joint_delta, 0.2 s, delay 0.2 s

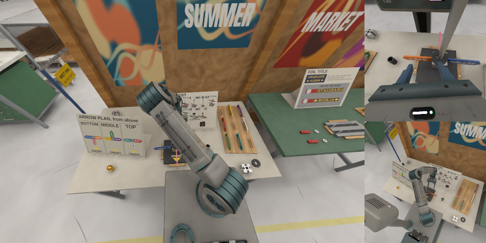R joints -44 61 -39 96 29 85 -22, 420 129 147, -70 -16 -69, -22 98 -1, 65. Torso joints 590. Base. Camera -2 146 833, 60 -3 -80, -6 -100 0

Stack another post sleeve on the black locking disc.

R601515471581506429415491 T501 B500500500
